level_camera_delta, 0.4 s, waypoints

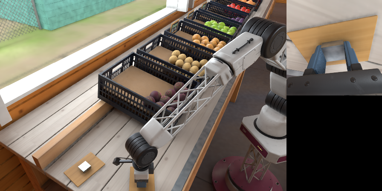R -8 803 521, 0 100 0, 0 0 100, 39. Camera 824, 0 58 81, 100 0 0

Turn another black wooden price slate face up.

R507488502500489500490
